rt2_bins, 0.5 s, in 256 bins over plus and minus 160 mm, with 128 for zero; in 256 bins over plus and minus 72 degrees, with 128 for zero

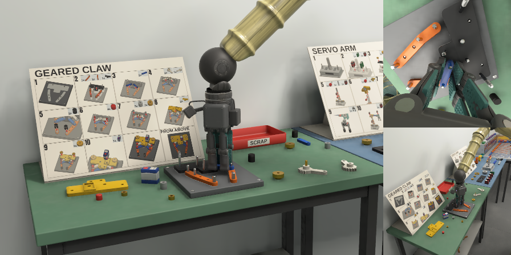R 784 -106 800, 0 0 -100, 33 -94 0, 19. Base. Camera 55 869 1188, 62 -74 -24, -77 -63 -4

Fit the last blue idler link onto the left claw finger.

0 128 127 155 128 128 128 212 128 128 128
